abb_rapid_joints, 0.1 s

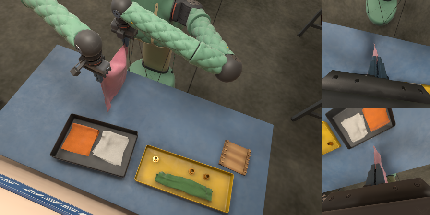R joints 120 24 -98 92 -64 93 73, 754 18 351, 0 0 -100, -10 -100 0, 2. L joints 107 34 -75 125 119 -100 95, 504 23 327, -6 -1 -100, 2 100 -2, 2. Torso joints 547. Base. Camera 1150 373 1089, -45 -8 -89, -35 93 9
T_ROB_R: MoveAbsJ [119.6,23.9,-98.5,92.2,-63.5,92.9,72.7], vmax, fine, tool0;
T_ROB_R: g_MoveTo 1.9;
T_ROB_L: MoveAbsJ [107.4,33.7,-75.0,124.5,119.0,-100.2,94.8], vmax, fine, tool0;
T_ROB_L: g_MoveTo 1.9;
Set_torso [547.3];
Set_base [0.0,0.0,0.0];

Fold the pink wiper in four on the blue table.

T_ROB_R: MoveAbsJ [118.6,23.9,-98.0,93.1,-64.0,92.2,69.8], vmax, fine, tool0;
T_ROB_R: g_MoveTo 0.0;
T_ROB_L: MoveAbsJ [107.6,33.5,-75.2,123.7,122.0,-100.6,95.5], vmax, fine, tool0;
T_ROB_L: g_MoveTo 0.1;
